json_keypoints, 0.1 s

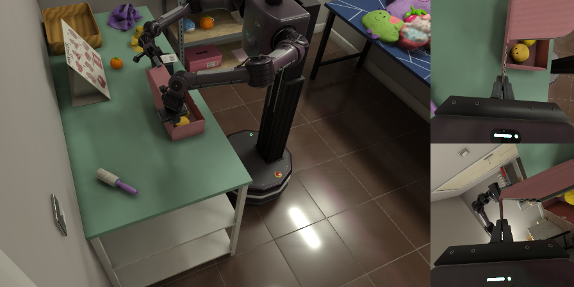R 548 -116 1045, -1 100 0, -39 -1 -92, 2. L 591 176 970, -5 -40 -92, -100 -4 7, 2. Base. Camera 878 1194 2015, -29 -60 -75, -92 40 4
{"right": {"points": [549.5, -235.6, 1045.3, 552.2, -115.5, 1055.2, 543.8, -115.6, 1035.1]}, "left": {"points": [596.1, 224.0, 1079.6, 579.5, 176.0, 970.3, 601.7, 176.9, 968.8]}, "base": [0.0, 0.0, 0.000]}

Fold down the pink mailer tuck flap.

{"right": {"points": [550.3, -235.1, 1045.6, 558.1, -115.0, 1066.4, 539.3, -115.3, 1024.6]}, "left": {"points": [596.7, 223.6, 1079.5, 580.5, 175.9, 970.1, 600.6, 176.7, 968.7]}, "base": [-0.1, 0.0, 0.000]}
